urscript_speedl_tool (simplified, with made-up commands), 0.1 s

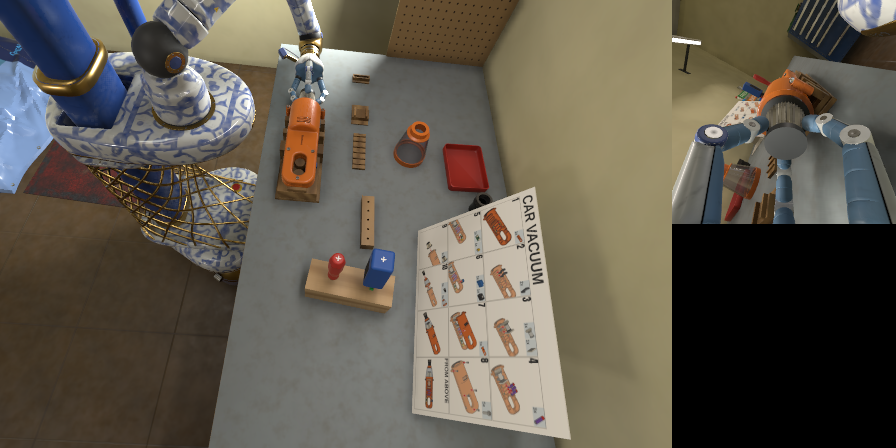R -18 739 761, 0 2 -100, 0 100 2, 42, tips 0 -28 146, 27 16 146, -24 14 146. Base. Camera 1582, 8 90 44, 100 -8 0

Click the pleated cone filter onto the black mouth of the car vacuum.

speedl(in_tool([0.002, 0.003, -0.027, 0.00, 0.00, 0.00]), a=5)
rq_move(177)
set_thumb([0.000, -0.012, 0.001])
set_index([0.013, 0.013, 0.003])
set_middle([-0.012, 0.018, 0.005])
set_base([0.000, 0.000, 0.00])
